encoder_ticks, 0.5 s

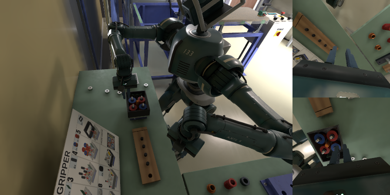R joints 95 15 -90 98 -84 90 7, 406 6 157, -2 1 -100, 97 -25 -2, 12. L joints 124 89 -114 127 97 -98 61, 322 371 181, 0 0 -100, -39 92 0, 29. Torso joints 361. Base. Camera 554 527 728, -31 -61 -73, -91 41 4
3127,2221,1021,3165,1090,3072,2130,12,3462,3057,756,3488,3149,932,2746,29,361,0,0,2048

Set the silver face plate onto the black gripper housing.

3127,2222,1021,3167,1090,3072,2131,12,3463,3058,756,3489,3149,931,2746,29,361,-51,-34,1989
